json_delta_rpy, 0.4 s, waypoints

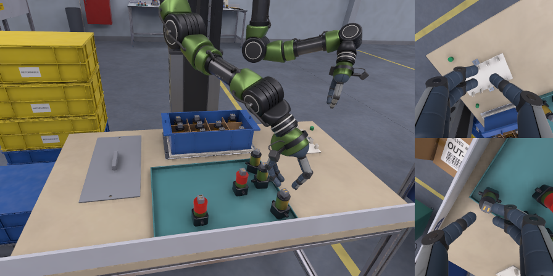R 676 127 121, 11 12 -99, -74 -65 -17, 24, tips 0 -21 145, 12 20 147, -12 21 147. L 342 461 189, 0 0 -100, 85 -53 0, 17, tips 0 18 146, 12 -17 147, -12 -16 146. Base. Camera 1145 -202 561, -83 19 -52, 19 98 5

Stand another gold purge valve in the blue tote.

{"right": {"position": {"x": 4.8, "y": 1.6, "z": -30.8}, "rotation": {"roll": 0.0, "pitch": -0.6, "yaw": -2.3}, "grip": 0.20, "thumb": {"thumb_x": 0.0, "thumb_y": -1.1, "thumb_z": 0.0}, "index": {"index_x": 0.0, "index_y": 0.6, "index_z": -0.5}, "middle": {"middle_x": 0.0, "middle_y": -0.1, "middle_z": 0.1}}, "left": {"position": {"x": -0.9, "y": -0.5, "z": 0.4}, "grip": 0.13, "thumb": {"thumb_x": 0.0, "thumb_y": -0.1, "thumb_z": 0.0}, "index": {"index_x": 0.0, "index_y": -0.2, "index_z": -0.2}, "middle": {"middle_x": 0.0, "middle_y": -0.1, "middle_z": 0.0}}, "base": {"forward": 0.0, "left": -0.2, "turn_left": 0.0}}
